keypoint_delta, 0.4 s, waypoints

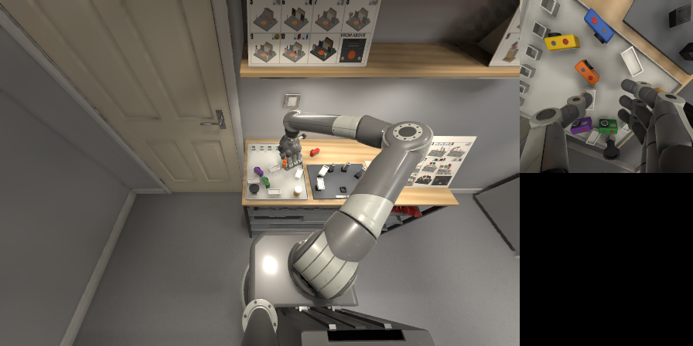R 152 780 593, 1 100 -2, 51 -3 -86, 46, tips 0 -36 176, 30 33 178, 0 33 178, -30 34 178. Base. Camera 896, 0 84 55, 100 0 0

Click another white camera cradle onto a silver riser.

R437534514505499502496499496t500500500i500500500m500500500r500499500
